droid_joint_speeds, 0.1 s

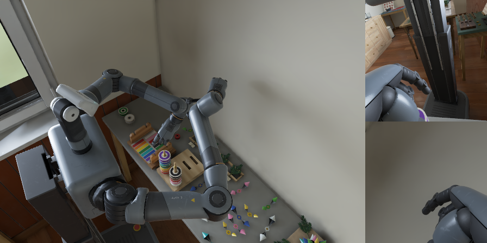R joints 77 49 -63 109 50 -45 46, 630 78 518, 33 30 -90, 65 62 44, 48, tips 17 2 124, 27 90 125, 6 44 75, -13 40 66. L joints 50 55 -56 110 111 -102 -71, 384 158 251, -21 29 -94, 80 60 1, 43, tips 17 -5 124, 27 -87 125, 6 -44 75, -13 -40 66. Torso joints 794. Camera 67 -662 1479, 30 55 -78, 88 -48 -1

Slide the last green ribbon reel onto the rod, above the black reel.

[0.00, 0.00, 0.00, 0.00, -0.01, 0.00, 0.00, 0.50, 0.000, 0.000, 0.000, 0.000, 0.000, 0.000, 0.000, 0.000, 0.000, 0.000, 0.000, 0.000, 0.38, 0.37, -0.55, 0.19, 0.05, -0.04, -0.80, 0.55, 0.000, 0.000, 0.000, 0.000, 0.000, 0.000, 0.000, 0.000, 0.000, 0.000, 0.000, 0.000, 0.001]
